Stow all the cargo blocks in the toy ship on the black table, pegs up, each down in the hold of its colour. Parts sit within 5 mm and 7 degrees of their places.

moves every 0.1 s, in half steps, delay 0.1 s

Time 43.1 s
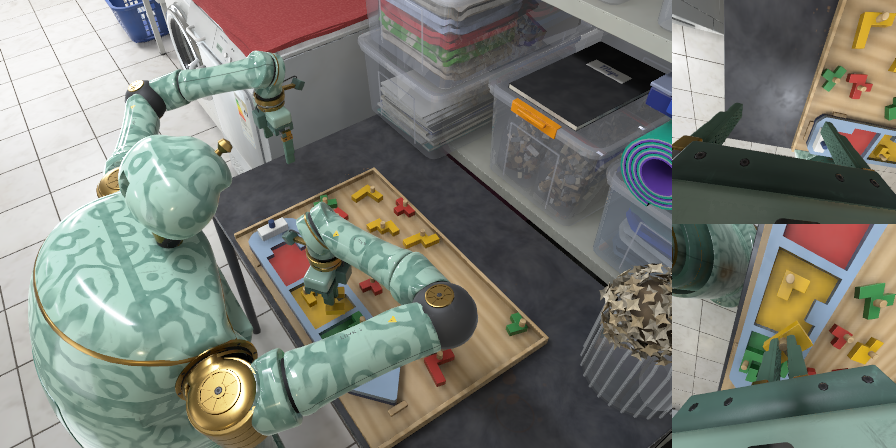C548 R479732408500600501522499598011e526663356 L451715511500600500551500414110e381675510

R460512489499444502500
R479512492500466500500
R492506498500484500500
hold
R498500499
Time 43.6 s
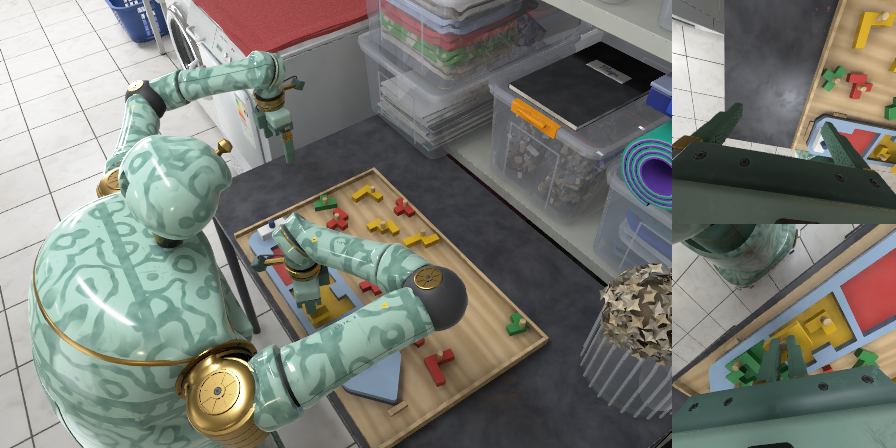C548 R472735407500600500484500599011e525662360 L452715511500600500551500414110e381675510

hold
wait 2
R502500504
R503502506
R502514504
R500528500
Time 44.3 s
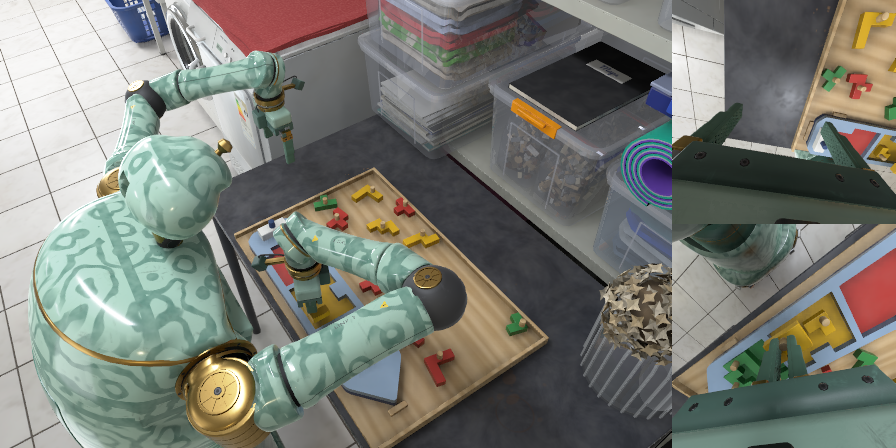C548 R472735407500600500485500599011e525663360 L451715511500600500551500414110e381675510

R500534500
R499528502502500501500
R498522499
R499518497
hold
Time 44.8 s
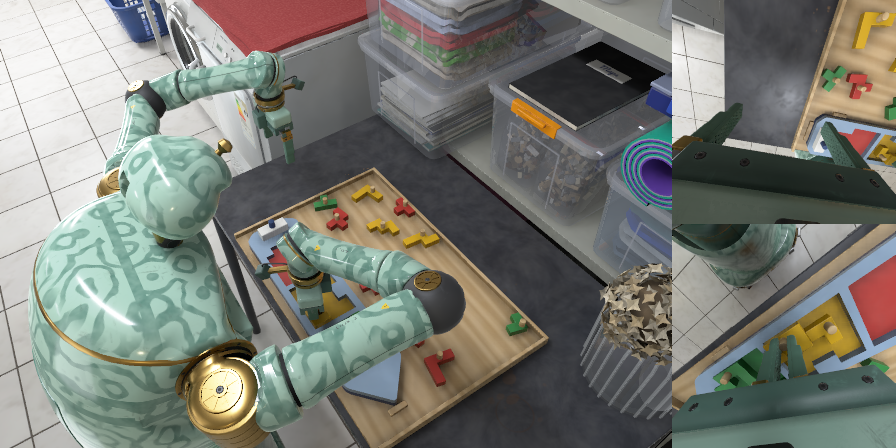C548 R472743408499600501485499599011e525668361 L451715511500600500551500414110e381675510

R500502500
hold
hold
R500502500500500500510
R500502500500500500509
hold
